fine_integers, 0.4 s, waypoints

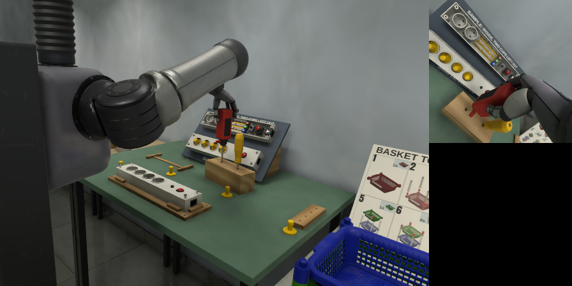R 648 -61 231, 1 -1 -100, 92 -39 1, 39, tips 14 19 104, 17 73 107, 3 67 106, -10 67 102. Base. Camera -343 -532 433, 86 43 -26, 46 -89 5
64776,-6103,23120,26148,17272,17,3857,1376,1883,10412,1715,7288,10736,339,6712,10552,-1037,6737,10206,0,0,0

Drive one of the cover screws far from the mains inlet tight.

64771,-6063,28293,26190,17305,-5,2316,1403,3800,9902,1718,7193,10746,369,5241,10147,-1034,6600,10201,4,-13,0
